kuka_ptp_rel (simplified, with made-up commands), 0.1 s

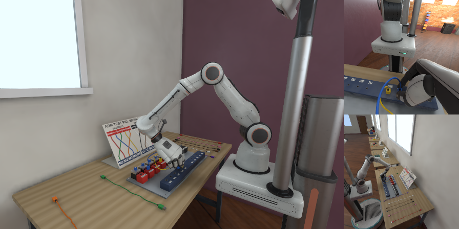R joints -27 33 102 -147 -103 78, 412 127 89, 0 -47 -88, -98 16 -9, 0, tips 18 53 176, 24 80 179, 9 65 89, -15 62 79, -32 60 72. Torso joints 520. Base. Camera -4 864 533, 52 -83 -19, -84 -54 2

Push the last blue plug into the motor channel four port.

PTP_REL {A1 0.00, A2 0.44, A3 -0.06, A4 -0.23, A5 0.50, A6 -0.24}
SET_thumb({thumb_x -0.7, thumb_y -7.9, thumb_z 3.9})
SET_index({index_x -1.9, index_y 6.9, index_z 5.0})
SET_middle({middle_x 0.0, middle_y 0.0, middle_z -1.1})
